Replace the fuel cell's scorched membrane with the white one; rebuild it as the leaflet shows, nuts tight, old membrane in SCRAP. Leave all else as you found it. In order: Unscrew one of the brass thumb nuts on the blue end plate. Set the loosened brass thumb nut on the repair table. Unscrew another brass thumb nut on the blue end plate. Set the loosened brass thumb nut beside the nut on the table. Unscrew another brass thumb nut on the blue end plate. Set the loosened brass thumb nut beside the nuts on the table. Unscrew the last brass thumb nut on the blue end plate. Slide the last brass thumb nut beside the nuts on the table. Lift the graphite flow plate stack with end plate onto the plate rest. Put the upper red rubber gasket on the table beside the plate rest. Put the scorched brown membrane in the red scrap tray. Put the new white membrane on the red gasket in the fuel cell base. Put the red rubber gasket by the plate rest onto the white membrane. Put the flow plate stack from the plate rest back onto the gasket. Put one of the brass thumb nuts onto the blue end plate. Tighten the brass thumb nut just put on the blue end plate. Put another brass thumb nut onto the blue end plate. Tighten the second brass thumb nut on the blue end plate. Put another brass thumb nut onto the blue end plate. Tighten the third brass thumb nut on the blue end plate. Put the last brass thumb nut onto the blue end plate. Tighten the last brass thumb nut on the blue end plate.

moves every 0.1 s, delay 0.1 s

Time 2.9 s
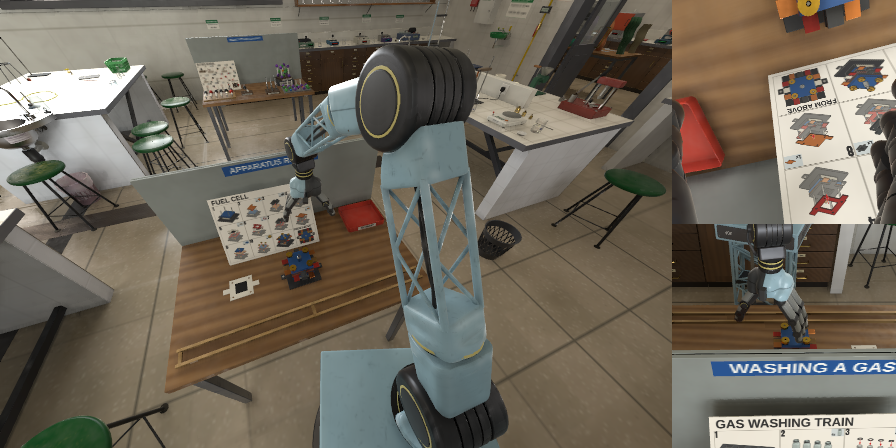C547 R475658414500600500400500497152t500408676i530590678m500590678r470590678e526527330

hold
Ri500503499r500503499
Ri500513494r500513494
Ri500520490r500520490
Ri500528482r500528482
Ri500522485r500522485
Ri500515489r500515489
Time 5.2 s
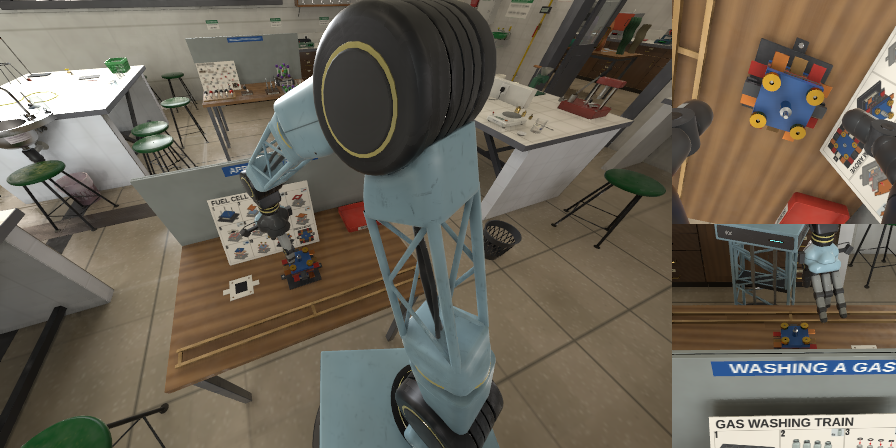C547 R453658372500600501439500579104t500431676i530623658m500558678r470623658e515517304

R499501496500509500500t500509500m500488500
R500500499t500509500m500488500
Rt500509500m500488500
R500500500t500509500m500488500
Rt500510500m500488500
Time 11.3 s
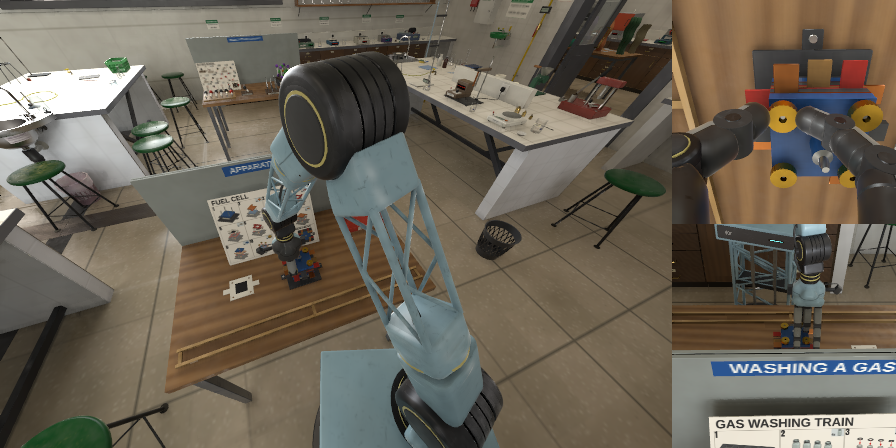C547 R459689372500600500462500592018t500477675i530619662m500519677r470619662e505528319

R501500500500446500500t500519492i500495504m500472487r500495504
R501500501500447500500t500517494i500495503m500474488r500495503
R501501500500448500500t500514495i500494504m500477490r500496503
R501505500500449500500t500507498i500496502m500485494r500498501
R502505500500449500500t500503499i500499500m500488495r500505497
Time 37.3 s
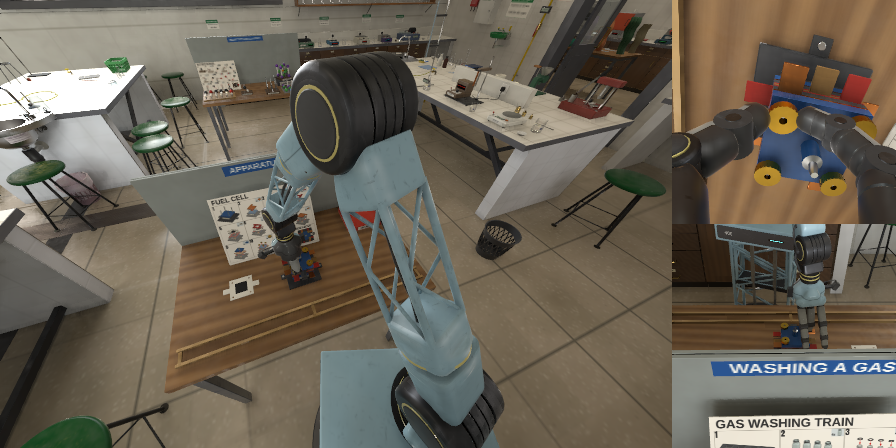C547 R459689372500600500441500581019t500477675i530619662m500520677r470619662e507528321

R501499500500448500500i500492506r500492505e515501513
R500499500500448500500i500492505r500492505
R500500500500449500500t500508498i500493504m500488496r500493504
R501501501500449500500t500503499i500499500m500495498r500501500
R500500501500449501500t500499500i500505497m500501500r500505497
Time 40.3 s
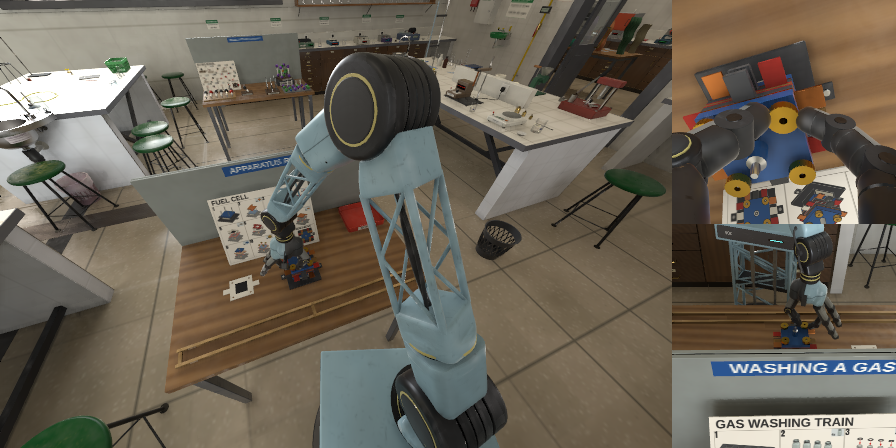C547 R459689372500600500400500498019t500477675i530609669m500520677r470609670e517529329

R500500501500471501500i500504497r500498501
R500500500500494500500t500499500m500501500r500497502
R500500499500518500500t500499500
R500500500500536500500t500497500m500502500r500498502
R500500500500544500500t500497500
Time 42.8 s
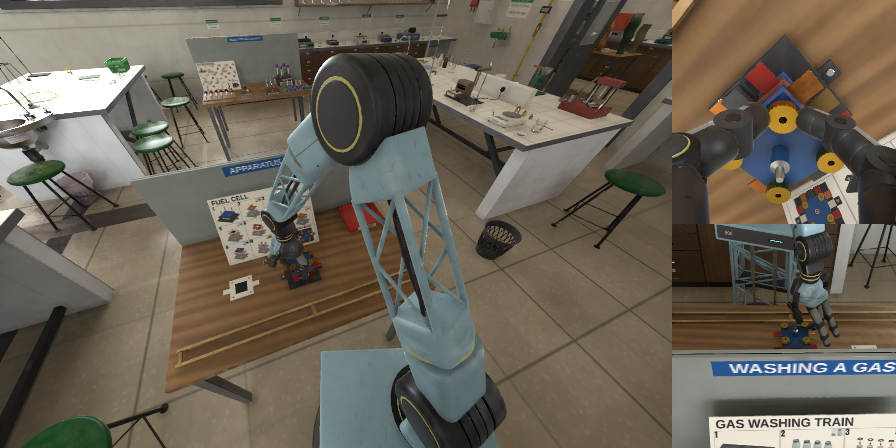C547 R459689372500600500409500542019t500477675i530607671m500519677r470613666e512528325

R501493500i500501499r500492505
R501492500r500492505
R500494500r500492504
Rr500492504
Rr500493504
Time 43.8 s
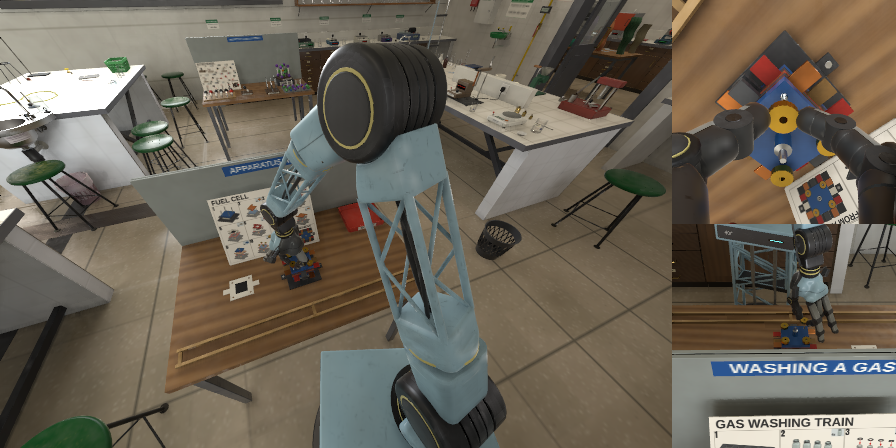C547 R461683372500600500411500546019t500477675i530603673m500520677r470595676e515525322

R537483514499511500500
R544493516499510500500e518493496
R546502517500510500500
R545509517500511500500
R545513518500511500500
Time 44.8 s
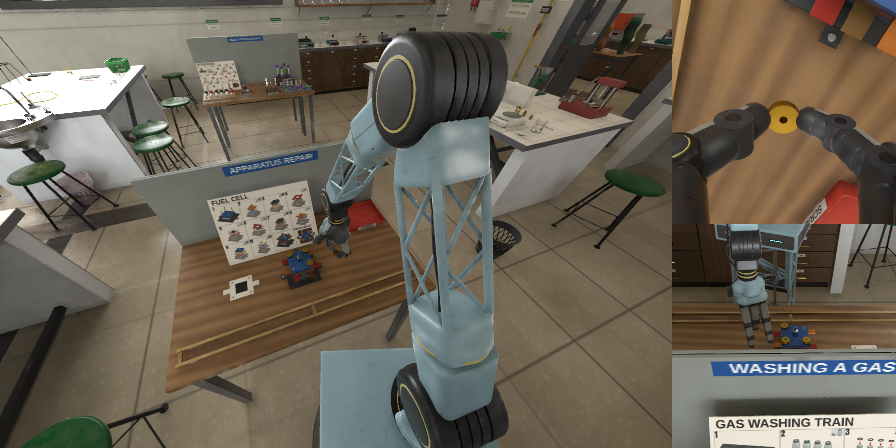C547 R504688389499600499436500577019t500477675i530603673m500520677r470595676e531524326

R539524515501510499500
R539526515500510500500
R539527515500511500500
R533526512500511500500
R525523509501510500500
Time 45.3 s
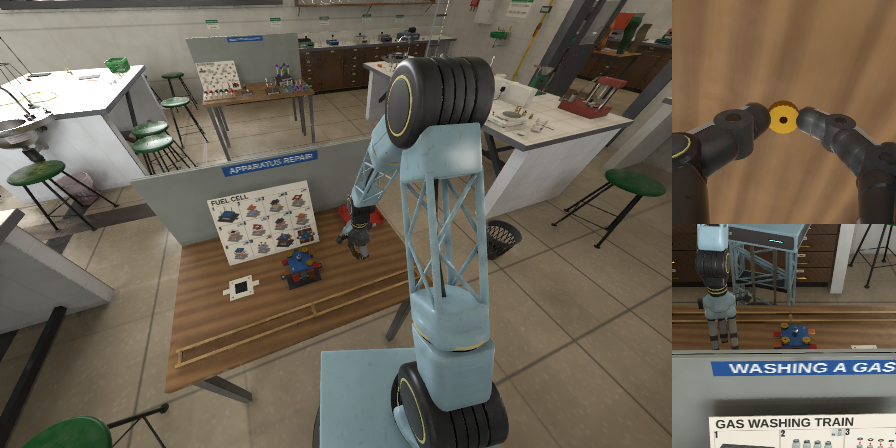C547 R525702396500600499452501588019t500477675i530603673m500520677r470595676e537531339

R517518506501510499500
R510514504501510499500
R503511501
R501510500500502500500
R500507500
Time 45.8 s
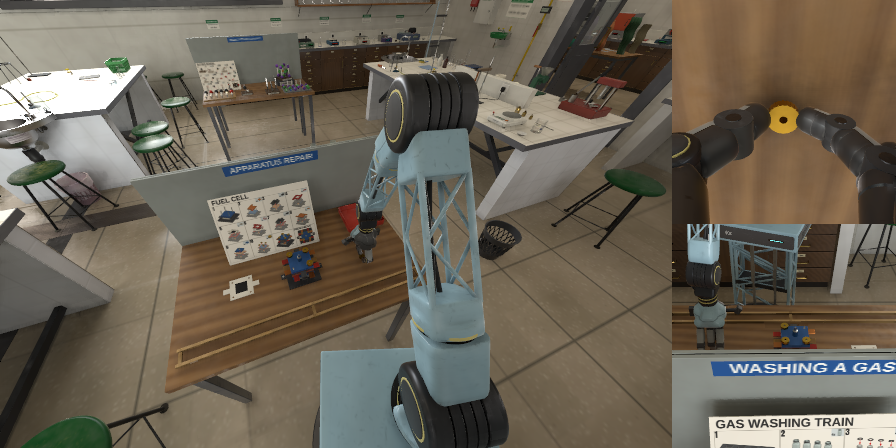C547 R532710399500600500465500594019t500477675i530603673m500520677r470595676e538537347

R500504500
R500502500
Rt500506498i500504498m500491497
Rt500502499i500501499m500497499
R500501500501501500500t500499500i500501500m500501500
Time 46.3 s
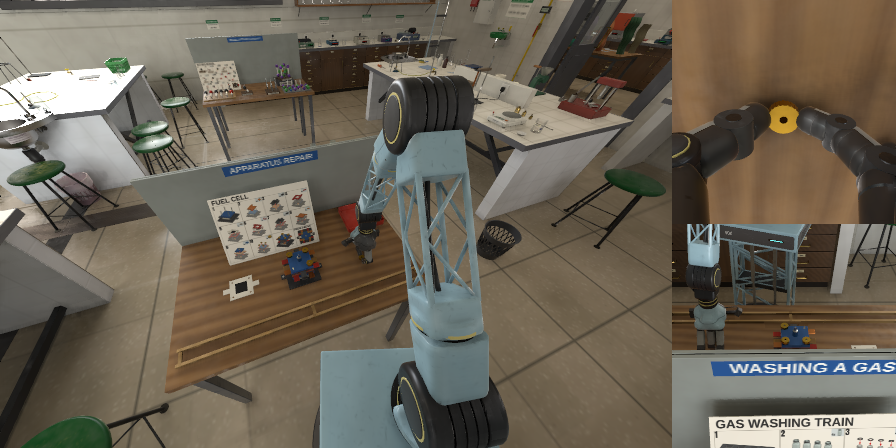C547 R531712399500600499466501594019t500477675i530605673m500520677r470595676e538539348

Ri500499501
Rt500499500i500496503
Rt500498500m500500499
Rt500495501i500502499m500503500r500504498
Rt500494501m500504500
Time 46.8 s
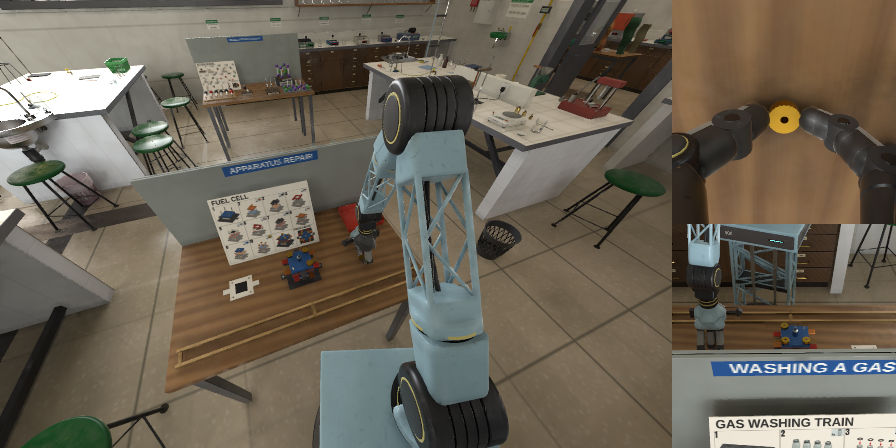C547 R531712399500600500466500594022t500476674i530600675m500522677r470595676e538539348

Rt500493501m500504500
Rt500493501m500502500
R500496499
R500491499i500508494m500501501r500514492
R493485499500501500500t500501500i500519485m500498500r500525483
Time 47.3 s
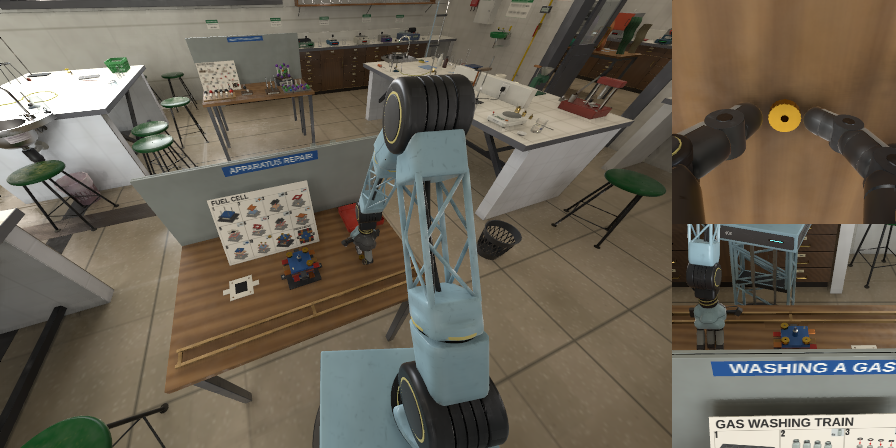C547 R531711399500600500466500594033t500470675i530605672m500526677r470599674e538538347

R484483499500503500500t500499501i500519485m500501501r500524483
R472480498500504500500t500502500m500500501
R463477497499503500500t500508498i500508493m500487496r500502498
R457475496500503500500t500501500i500505496m500499500r500500501
R456476496500504500500t500501500i500505496m500502500r500501499
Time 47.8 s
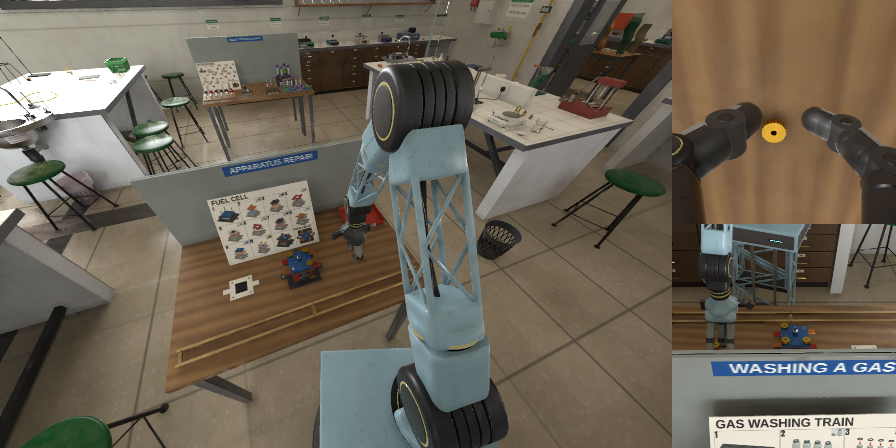C547 R518700398500600500471500596025t500473675i530619662m500521677r470623658e532533340

R456477496500504500500t500498501
R456478496499503500500
R455479496499503501500
R455479496500504501500i500501499
R455480496500504500500
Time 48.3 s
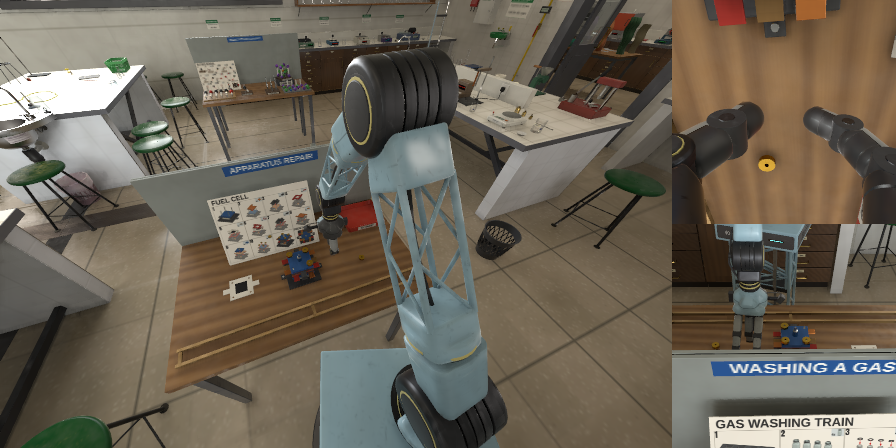C547 R495688396500600500478500598031t500472676i530624657m500526678r470624657e521528330

R454482495500503500500
R458486496500503500500
R464490497500503500500
R473496498500504501500
R482503498500504501500
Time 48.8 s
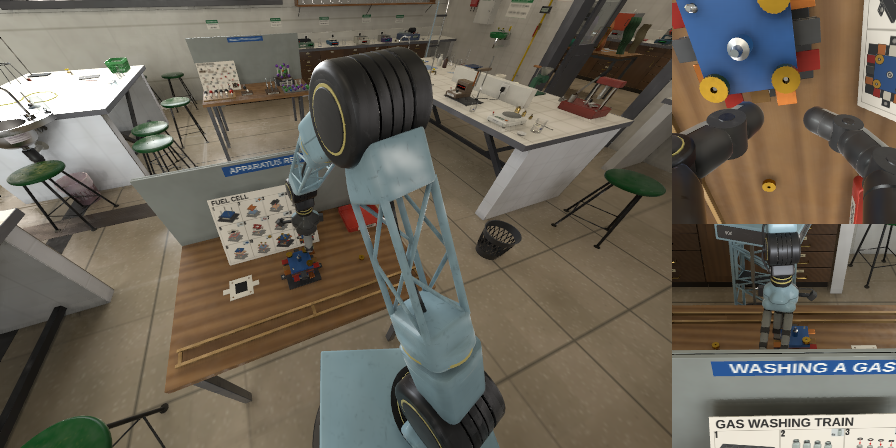C547 R473681394501600500484500599031t500472676i530625657m500526678r470624657e511528323

R492504499
R497502500
hold
hold
R500509500
R501517500
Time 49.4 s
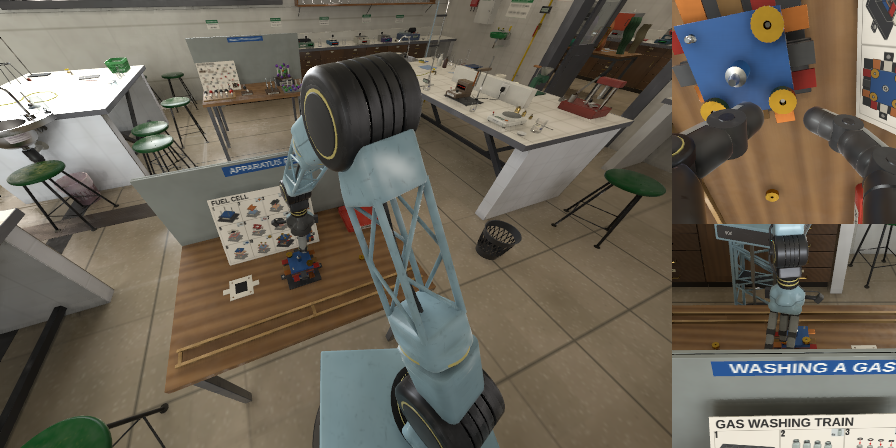C547 R469682394500600500487500599031t500472676i530625657m500526678r470624657e508529324

R501518500
R500512500500501500500
R500506499
R500504500500500500500
hold
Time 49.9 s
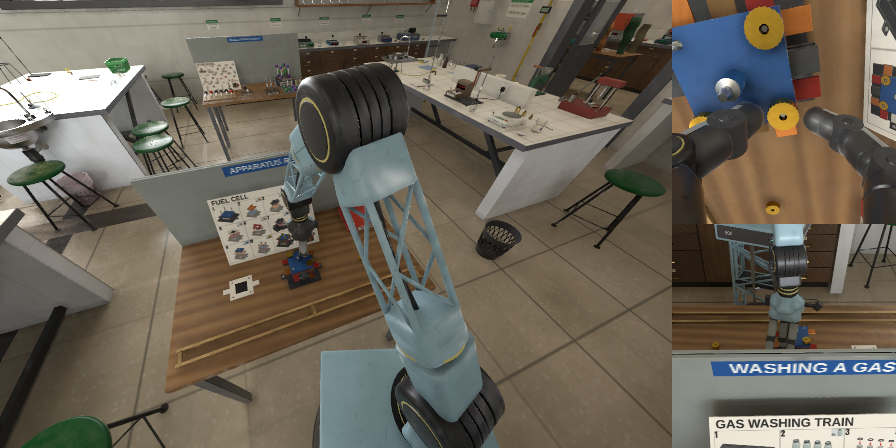C547 R469689394500600500488500599031t500472676i530625657m500526678r470624657e506532327

hold
Rt500501500m500499500
Rt500505500m500496500
hold
Rm500496500
Rt500501500m500499500
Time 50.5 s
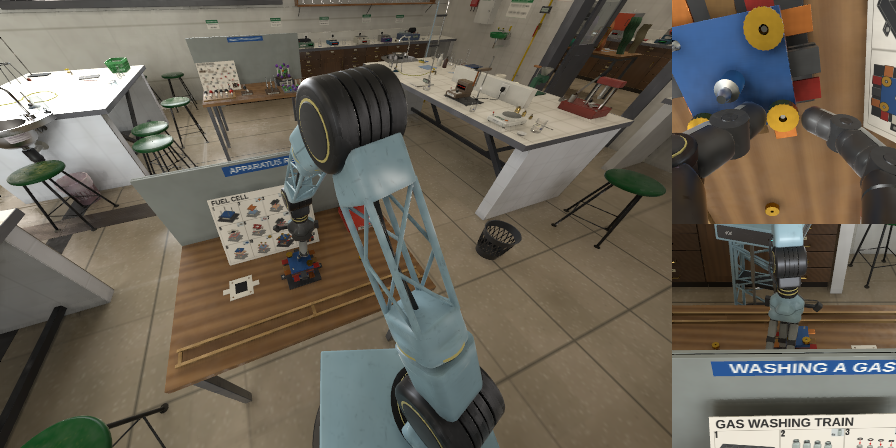C547 R469689394500600500488500599025t500475676i530625657m500523678r470624657e506532327

Rt500508497i500497503m500487495r500497503
Rt500520492i500494505m500470486r500494505
Rt500531485i500493506m500456475r500493506
R501500500500496500500t500529486i500492506m500459477r500492506
R501500499500479500500i500492506r500492506
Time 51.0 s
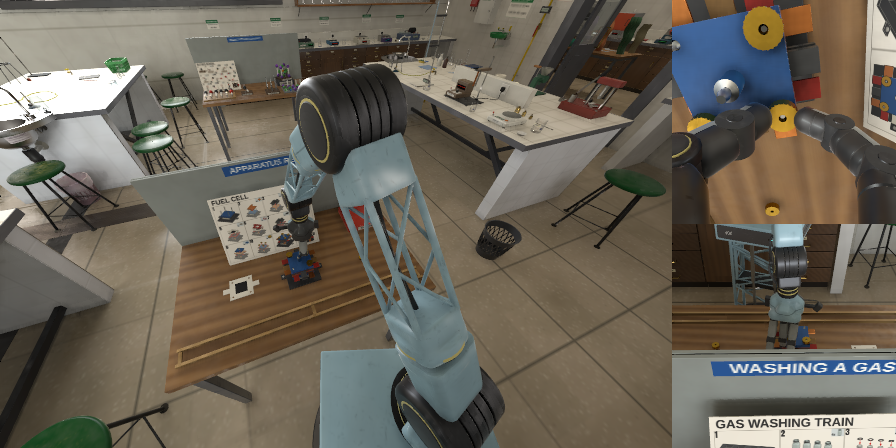C547 R469689394500600500487500599013t500479674i530619662m500515675r470619662e506532327

R501505498499459499500t500516493i500492506m500471484r500492506
R501505498500449499500t500512495i500492505m500476488r500492505
R502505498500448500500t500508497i500492505m500482492r500492505
R502505499499448500500t500504499i500492505m500488495r500492505
R503505499499448500500t500502500i500492505m500491497r500492505
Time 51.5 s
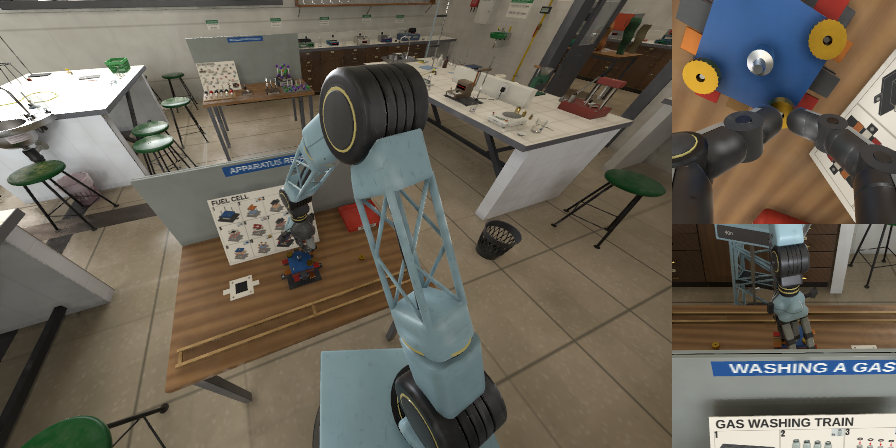C547 R469688394500600500421500562002t500486672i530607670m500512674r470607670e514532332

R503505500500447500500t500500501i500492504m500493498r500492505
R503505500500447500500m500494499r500493503e518505514
R503505501500448500500t500498501i500501499m500496499r500499500
R502506501500448500500t500492502i500514492m500503501r500512492
R502506502500460500500t500487504i500523485m500511503r500517490
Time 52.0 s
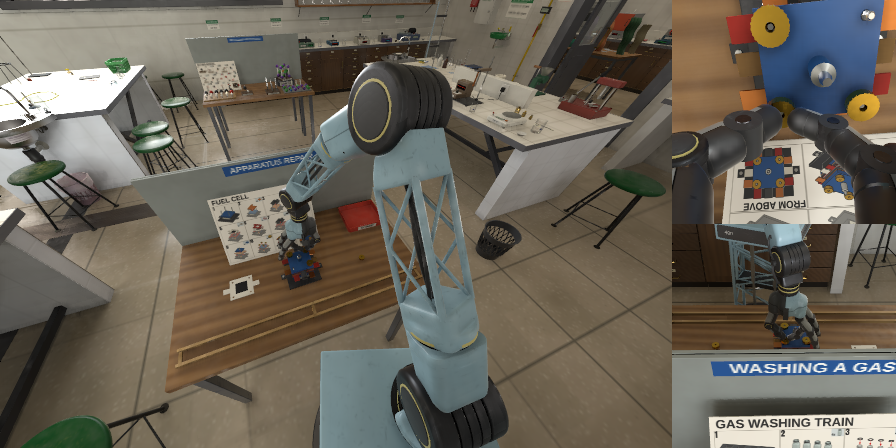C547 R469688393500600500404500470003t500486672i530600674m500513675r470598675e524533338

R502506502500481500500t500486504i500522484m500513504r500517490
R501506501499507500500t500483505i500514489m500514504r500514490
R500505500499532500500t500489502m500515504r500511491
R500505500500547499500t500496501m500516505
R499502500500551499500m500505502
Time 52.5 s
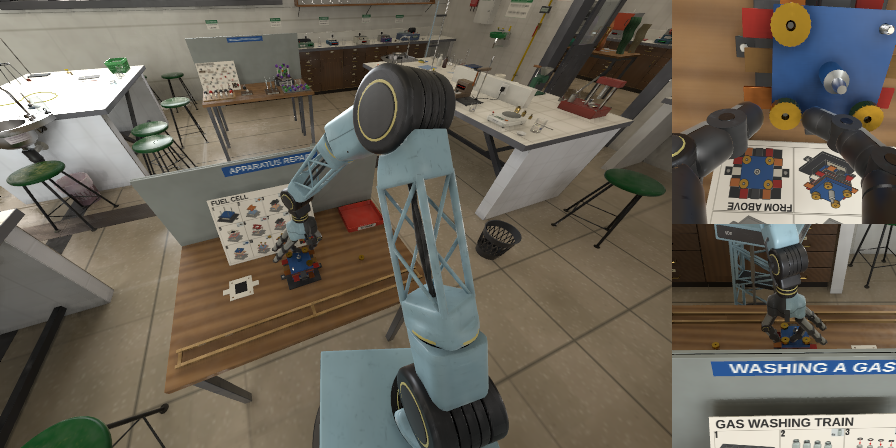C547 R469689393500600499403499474033t500470676i530624657m500527678r470619662e527534340

R500499500500551500500t500502500m500498500r500503497
R500499500500551500500m500495499r500503497
R500500499500551500500
R500500499500551500500r500503497
R501500500500551500500t500503500m500497500r500507494
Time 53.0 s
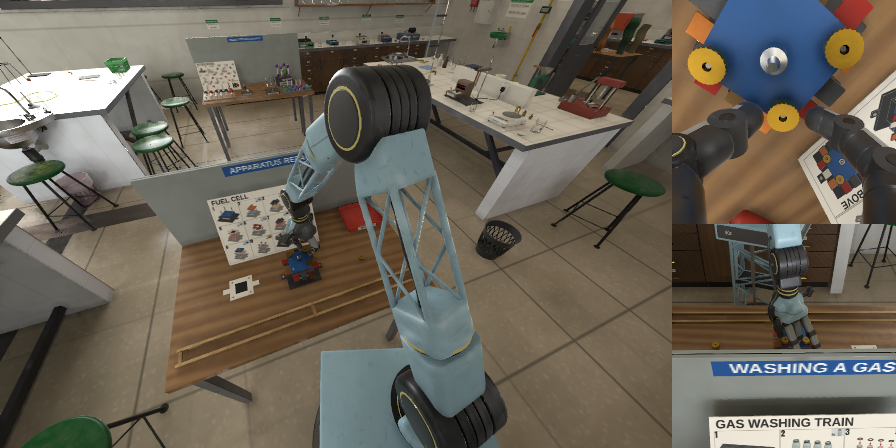C547 R469689394500600500424500564032t500472676i530625657m500527678r470618663e515533333

R500500500500551500500t500506500m500494500
R499500500500548499500
R500500500500529499500t500502499m500498499
R500500500500506500500t500509497i500497503m500488496r500499500
R501500500500479500500t500515494i500493506m500479491r500494505
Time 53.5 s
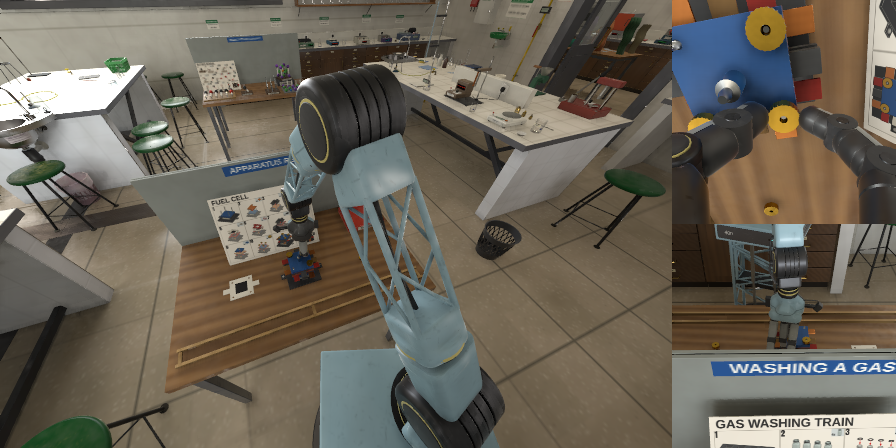C547 R470689394500600500487500599023t500475676i530625657m500522678r470624657e506532328

R501499500500458500500t500519493m500474489r500491507
R500499500500449500500t500522491i500492506m500468485r500492506
R500499500500448500500t500520492i500492506m500470486r500495504
R500499500500449500500t500519492i500492506m500471487r500498501
R500499500500449501500t500517493i500492505m500475489
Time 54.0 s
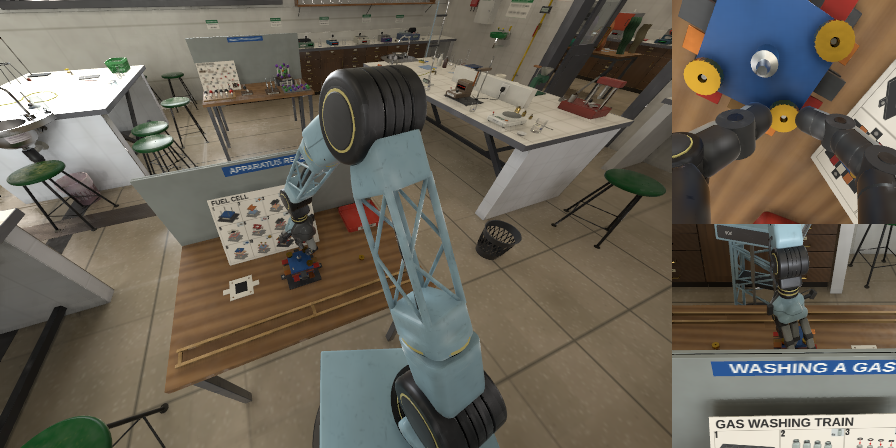C547 R469689393501600500420501561018t500478675i530614666m500519677r470609670e514533332

R501499501500449501500t500516494i500492505m500476490r500499500
R500500501500449500500t500515494i500492505m500478491r500503498
R500500500500449500500t500507498i500499501m500489496r500503498
R500500500500449501500t500499500i500505497m500499500r500503498
R500500500500460501500m500500499
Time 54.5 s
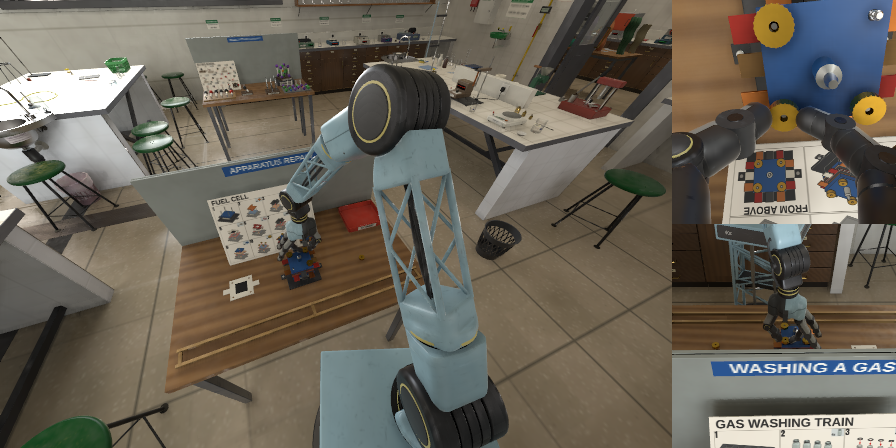C547 R470689393501600500405500470019t500478675i530605671m500520678r470604673e525534339

R500500500500481500500t500499500m500500499
R500500500500508500500t500499500m500500499e494499496
R500500500500533500500t500498500m500501500
R500500499500547500500t500496500m500503500
R500500500500551500500t500496500
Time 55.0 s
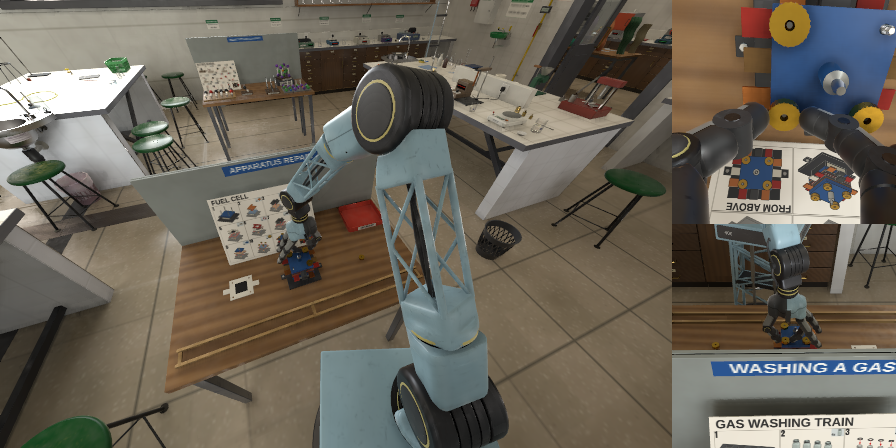C547 R469689394500600500403500474024t500475676i530610668m500523677r470602674e526534340

R500500500500552500500
R500500500500552500500i500506496r500509494
R500500500500551500500i500510493m500501500r500515490
R500499500500551500500i500511492r500512492
R500499500500551500500t500502500i500509492m500499501r500518486
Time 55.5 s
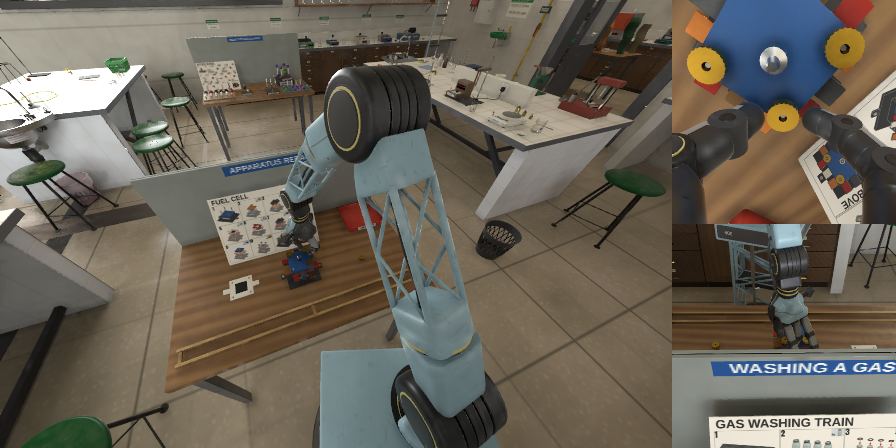C547 R469689394500600500418500557029t500472676i530615665m500525677r470607671e515532333

R500500499500551500500t500505500m500496501
R500500499500547500500
R500500500500529500500t500505500m500495500
R501500500500506500500t500507498i500503497m500488496r500499500
R501500500500479500500t500516493i500499500m500474488r500496504
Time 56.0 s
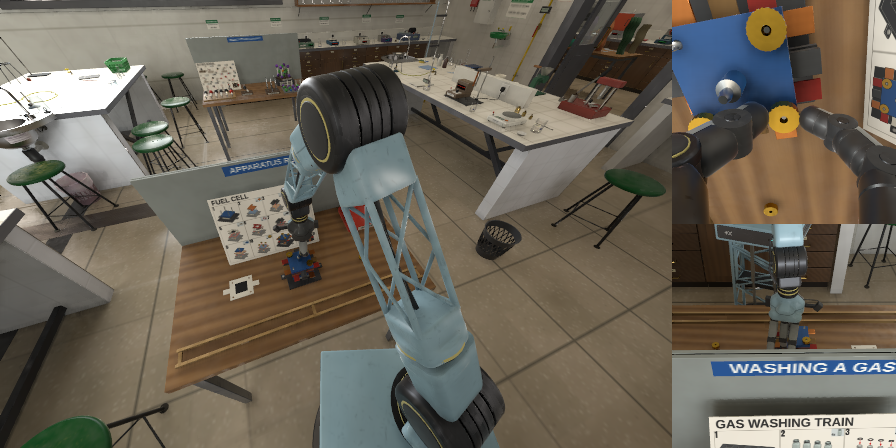C547 R469689394500600500487500599023t500476676i530620661m500522679r470624657e506532328

R501500500500459500500t500521491i500496503m500467484r500492506
R501500500500449500500t500518492i500494505m500471486r500492506
R501499501500448500500t500521492i500495503m500468485r500492506
R501499501500448500500i500497502m500467484r500492506
R501499501500448500500t500521491i500497502r500492505
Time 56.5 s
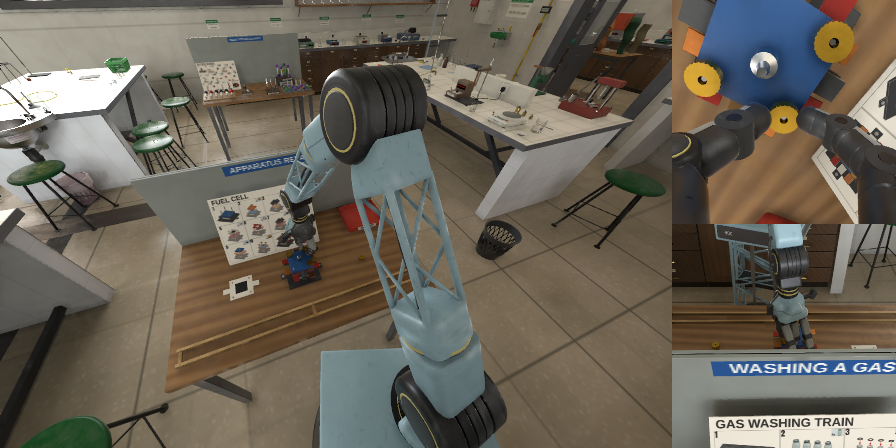C547 R469689393500600499421501561019t500478675i530611668m500520677r470614665e514532332

R501499501500448501500i500493504m500468485r500492505
R500500501500448501500t500519492i500494503m500470486r500492505
R500500502501448501500t500509497i500499501m500485495r500499501
R500499502501448500500t500499500i500505497m500499500r500505497e518504511
R500499502500460500500i500505497m500501500
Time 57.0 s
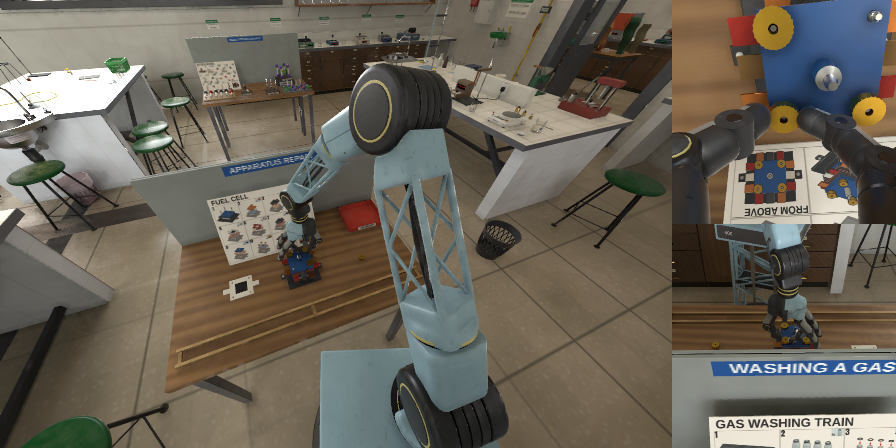C547 R470689393500600500404500470020t500478675i530607671m500521678r470605671e525534339

R500500501500481500500t500499500
R500500500500507500500m500500499
R500500499500532500500t500498500i500503498m500500499
R500500500500546500500t500496500i500503498m500502499
R500500500500551500500
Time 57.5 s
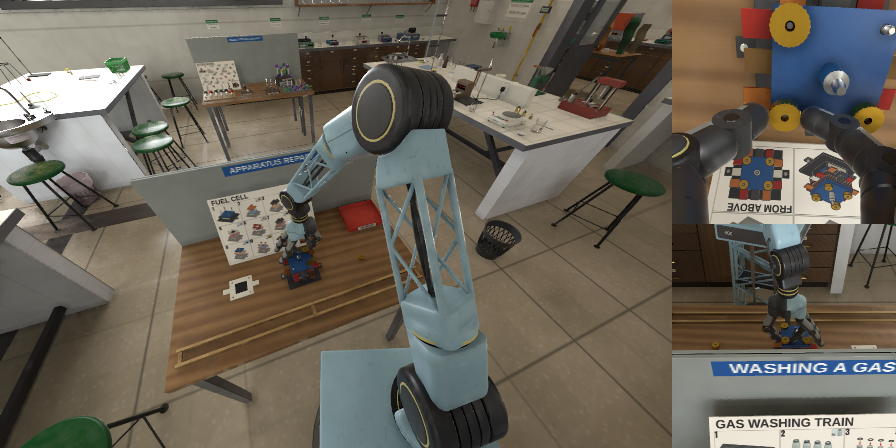C547 R470689394500600500406500466024t500476675i530605672m500523678r470611668e526534340

R500499500500552500500t500498500m500502500r500502499
R500500500500551500500i500513490r500507495
R500500500500551500500i500512491m500501501r500510493
R500500500500551500500t500499501r500510492
R500499499500551500500t500501501i500515488m500499501r500508493
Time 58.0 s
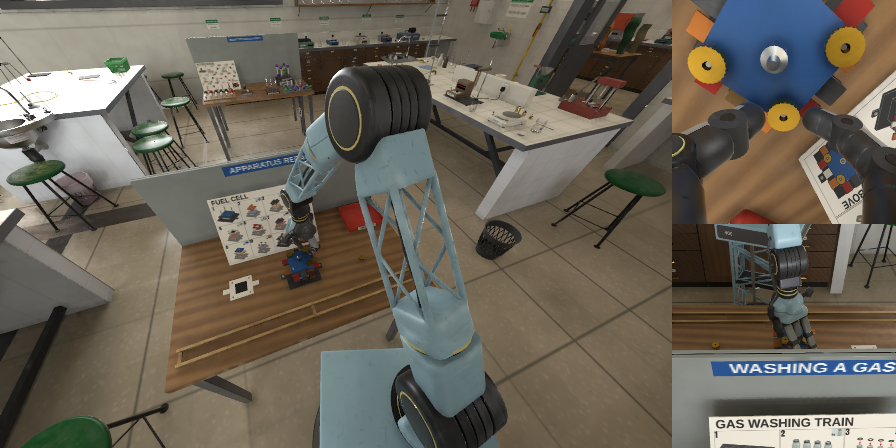C547 R470689394500600499424500565029t500473675i530611668m500525678r470619662e516533333

R500500499500551500500t500504500i500513489m500495500
R500500500500547500500t500505500
R500500500500530500500t500504499m500495498r500501499
Rt500515495i500497502m500478492r500496504
Rt500525489i500493506m500463481r500493506
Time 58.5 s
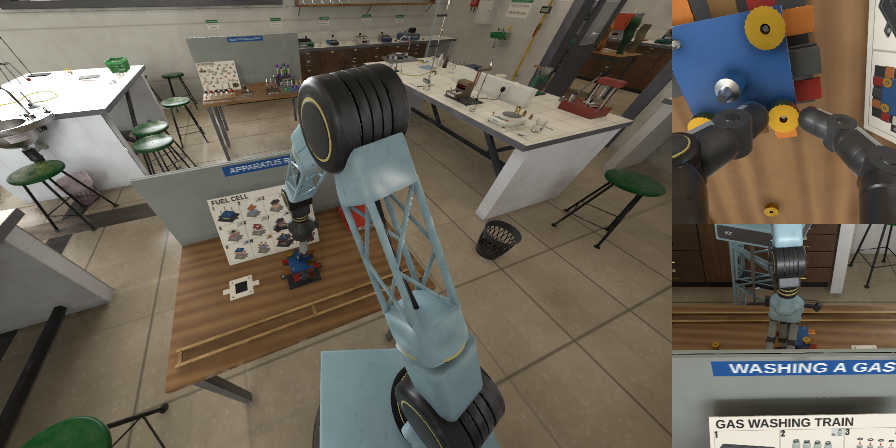C547 R469689394500600500488500599022t500476676i530624657m500521678r470624657e507532328

Rt500529486i500492506m500458476r500493506
R500499500500496500500t500524489i500492506m500464481r500492506
R500499500500479500500t500523490i500492506m500466483r500492506
R500499500500459500500t500521492i500492505m500468485r500492506
R500499500501449500500t500520492i500492505m500469485r500492505
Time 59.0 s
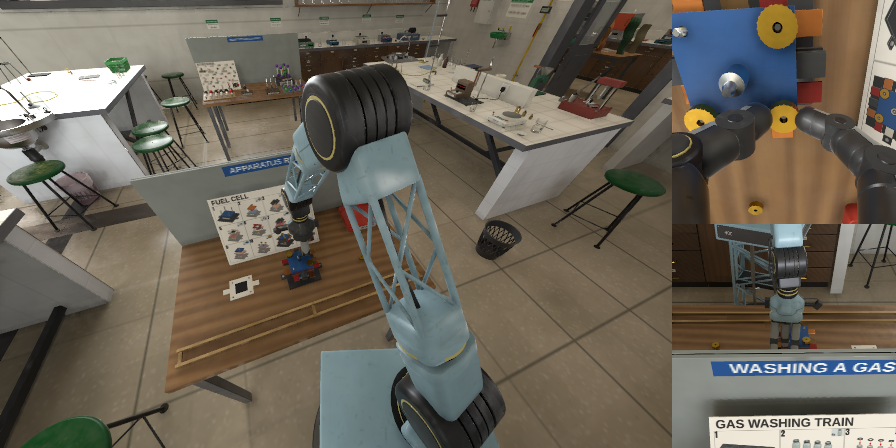C547 R470689394500600499468501595017t500478675i530613666m500519677r470613666e508532329

R500499500501448500500i500492505m500470486r500492505
R501499500500449500500t500519492i500492505m500471487r500492505
R501500500500449500500i500492505m500472488r500492505e518502512
R501500501500448500500t500518493i500491504
R500499500500448500500t500517493m500474488r500497501
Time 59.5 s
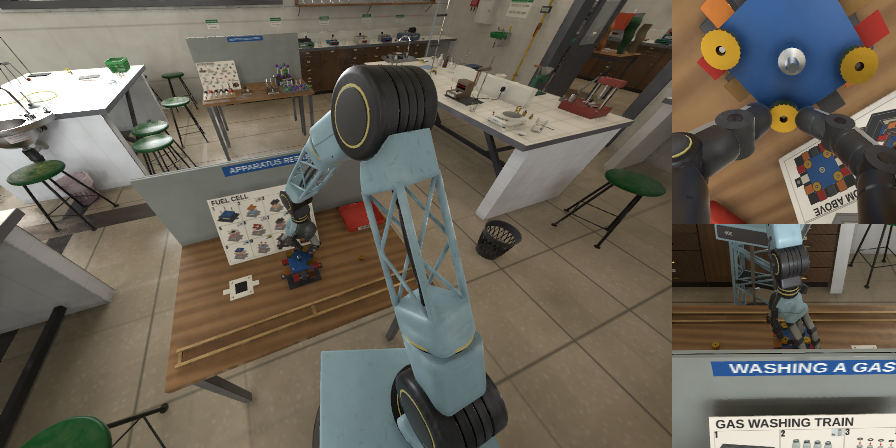C547 R469689393500600500404500527018t500478675i530601674m500519677r470602674e518533335

R500500501500449500500t500508497i500499500m500487495r500501499
R500500501500449500500t500499500i500506498m500499500r500503498
R500500501500460500500m500501500
hold
R500500500499508500500t500499500
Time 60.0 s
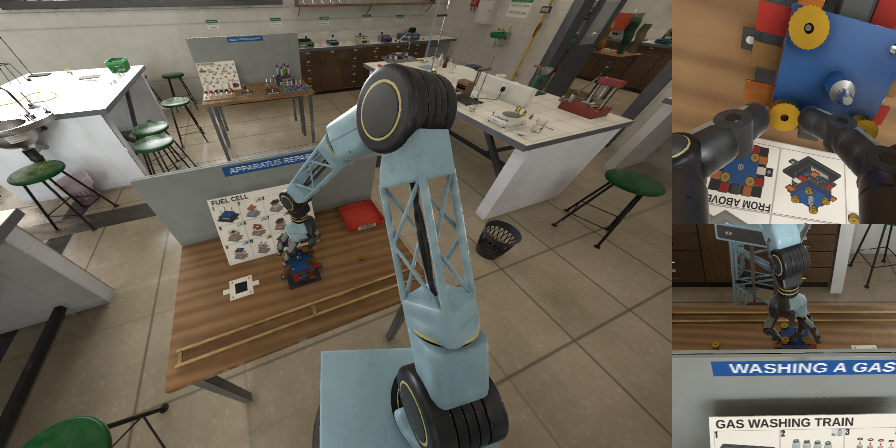C547 R469689394500600500416500446022t500477675i530602673m500522678r470602673e528535341

R500500499499532500500t500498500m500500499
R500500499500547500500t500496500m500502499
R500500499500552500500t500497500
R500500500500552500500t500499500m500502500
R500500500500551500500i500506496r500507496
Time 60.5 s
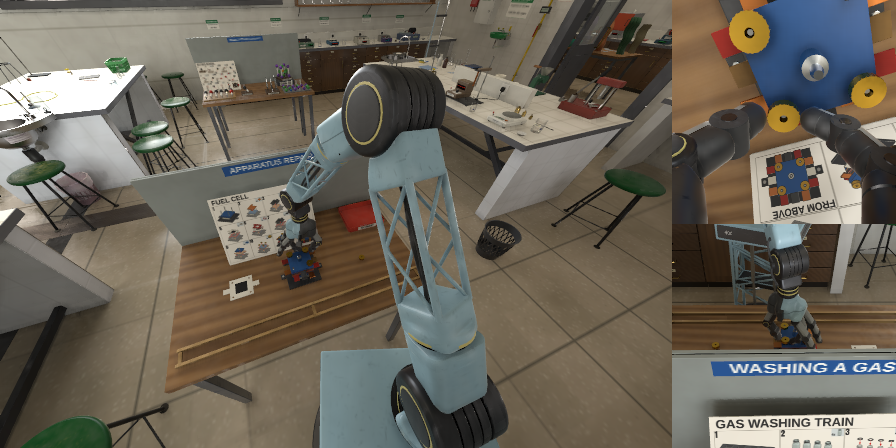C547 R470689394500600499401500513027t500473675i530602673m500524677r470602673e522533338

R500500500500551500500t500499500i500512492m500502501r500514491
R500499500500551500500i500514490r500516489
R500500500500551500500t500501501i500518487m500500501r500517487
R500500499500551500500t500504500m500496500r500511491
R500500499500547499500m500495500
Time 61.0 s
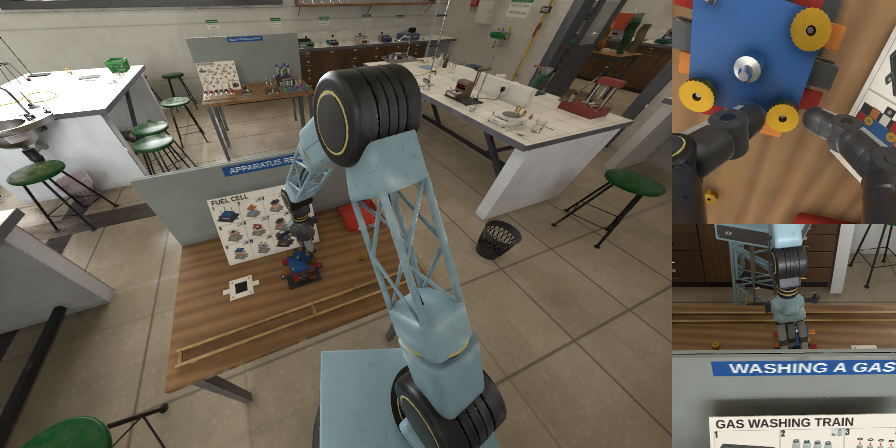C547 R469689394500600499453500588028t500473676i530620661m500525678r470621660e512532331

R500499500500529499500t500501500m500499500
R500500500500506500500t500508497i500498502m500487495r500498502
R501500500500479500500t500520492i500495505m500470486r500493506
R501500500500459500500t500530486i500493506m500457476
R501499500500450500500t500529486i500492507m500458476r500492506e517500510
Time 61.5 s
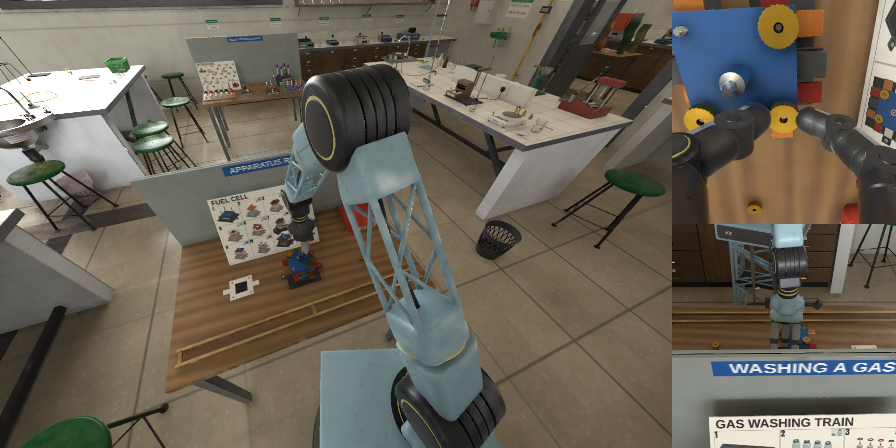C547 R469689393500600499467501594018t500478675i530621660m500519677r470621660e508532329

R501499500500448500500t500527487i500492506m500460478r500492506
R500499500500448500500t500526488i500492506m500461479r500492506
R500499501500448501500t500525489i500493505m500462480r500492505
R500499501500449501500t500524490m500463481r500492505
R500499501500449501500t500523490m500465482r500492505
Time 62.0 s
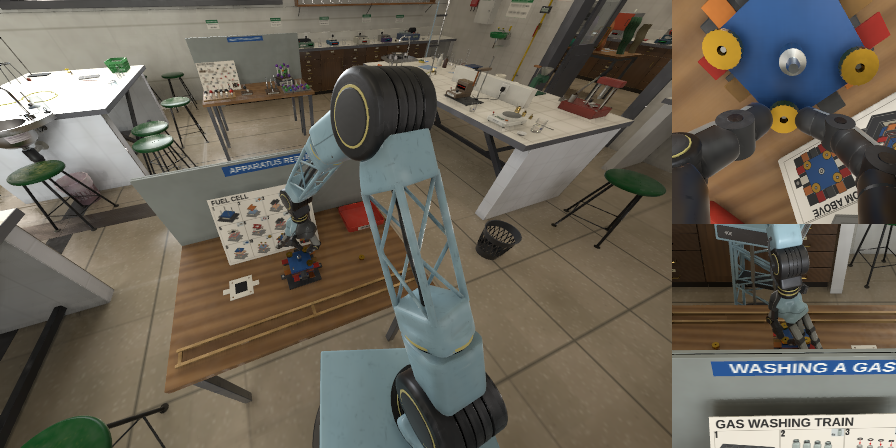C547 R469689393500600499403500526017t500479674i530608671m500519677r470609669e518533335

R500500501500449500500t500511496m500482493r500499501
R500500501500449500500t500499500m500499500r500505497
R500499501500461501500m500500499
R500500501500482501500t500499500m500500499
R500500500500508500500m500500499
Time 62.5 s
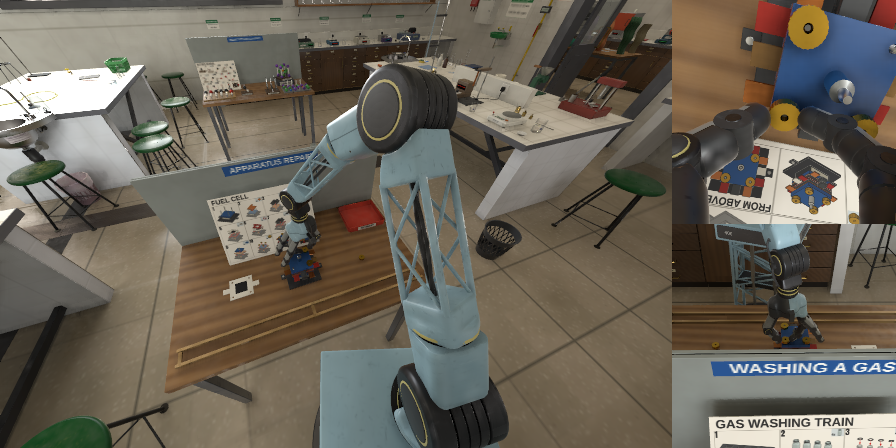C547 R469689394500600500414500449021t500477675i530606671m500521678r470609669e528535341

R500500499500532500500t500498500
R500500499500547500500t500497500m500501500
R500500499500552500500
R500500500500552500500
R500500500500551500500i500504497m500501500r500502499
